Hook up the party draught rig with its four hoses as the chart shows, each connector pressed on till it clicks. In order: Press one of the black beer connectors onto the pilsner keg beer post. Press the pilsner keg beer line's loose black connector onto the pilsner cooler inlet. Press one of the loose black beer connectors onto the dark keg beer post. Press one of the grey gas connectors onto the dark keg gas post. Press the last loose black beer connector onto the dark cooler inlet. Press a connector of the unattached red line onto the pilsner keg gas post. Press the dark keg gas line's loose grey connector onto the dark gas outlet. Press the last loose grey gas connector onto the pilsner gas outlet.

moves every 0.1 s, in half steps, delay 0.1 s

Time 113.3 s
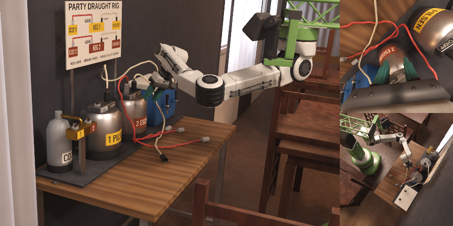C517 R487619678458590513422472444038e540581594

R548532459459528476500e490464506
R548530461459528476500
R548530461461528477500
R548528461461528477500
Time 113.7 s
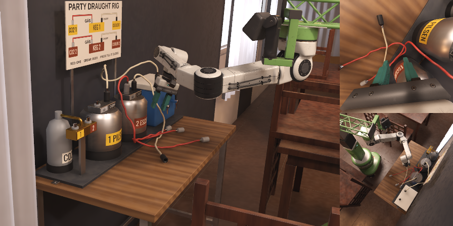C517 R495625671472596495410472467038e539575595

R546528461461528477500
R546526461461530477500e487462519
R546526461461530477500e484446527
R544526460461528477500e483436533
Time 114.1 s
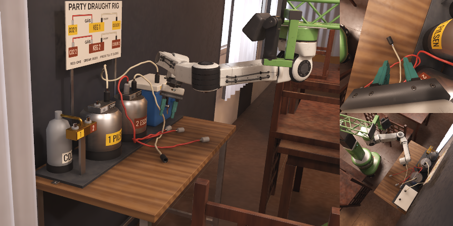C517 R506632661485594470401484498038e536567600

R539532465464524480500
R530538473467522483500
R517534484476516487500e487484542
R508530492486510492500e487482532
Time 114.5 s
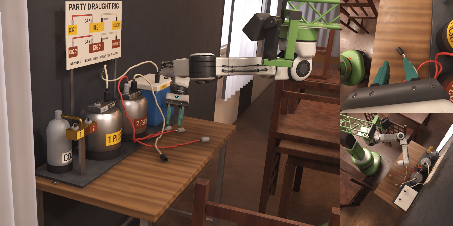C517 R512639655490586450401498516038e533562608

R503516497493506496500
R502508499
hold
hold
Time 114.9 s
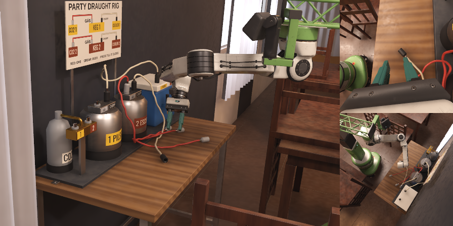C517 R513641655490585448402500518038e532561610

hold
R493510496500490500500
R486522492500478500500
R480532490500470500500
R476536487500468500500
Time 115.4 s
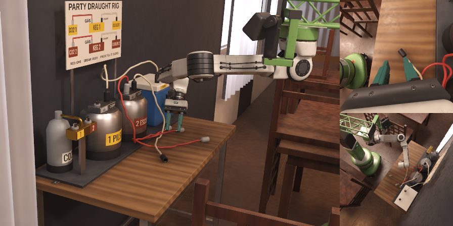C517 R511644654494585447401500511038e532564610

R476538487500466500500
R476538487500466500500
R476538489502466501500
R478538490502466501500
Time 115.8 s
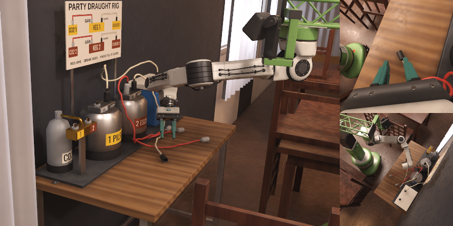C517 R506653651509585448401501483038e532573612

R481540487499470502500e501526513
R486542482499478502500
R497540481500488500500
R505534483
